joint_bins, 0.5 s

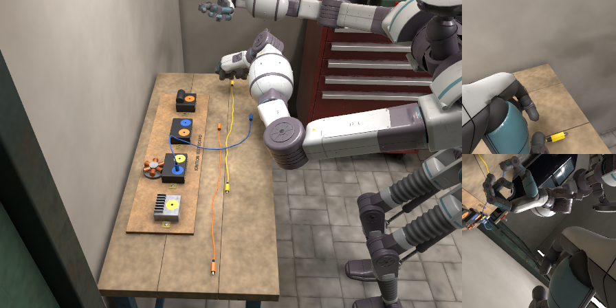R joints 77 61 -36 60 -12 91 -5, 789 -507 273, 71 65 26, -67 74 1, 11, tips 24 36 133, 26 81 135, 9 54 93. L joints 96 -4 -81 88 27 -80 97, 683 -395 51, 4 -36 -93, -100 -3 -4, 10, tips 24 -36 133, 26 -80 135, 8 -54 93. Torso joints 419. Base. Camera 657 1020 972, 1 -73 -68, -100 -3 1

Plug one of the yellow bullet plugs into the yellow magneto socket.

128 128 128 128 128 128 128 23 128 128 128 128 128 128 128 128 128 141 124 107 117 139 145 142 23 128 128 128 128 128 128 128 128 128 128 128 128 128
